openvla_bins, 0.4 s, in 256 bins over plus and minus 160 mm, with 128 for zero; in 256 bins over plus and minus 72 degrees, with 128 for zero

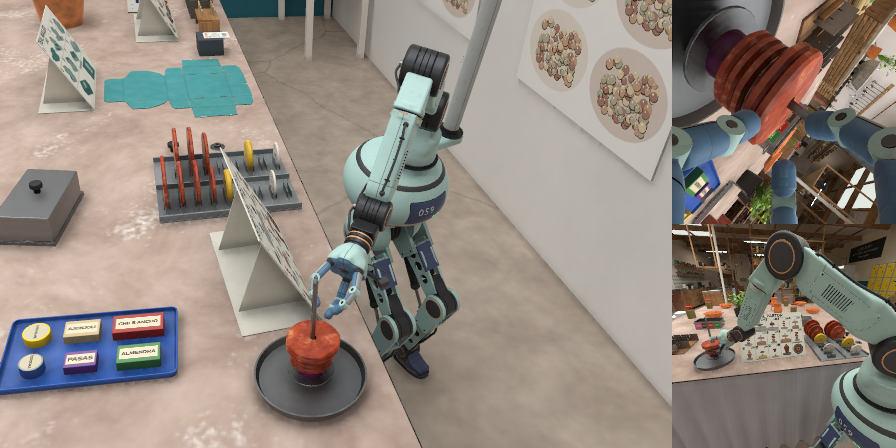R -17 174 1365, -40 80 -45, -11 -53 -84, 35, tips 0 -27 147, 21 12 147, -22 12 147. Base. Camera 1060, 6 -82 -56

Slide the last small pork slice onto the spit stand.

133 100 167 136 132 128 60 128 129 128 128 128 128 128 128 128 128 128 128
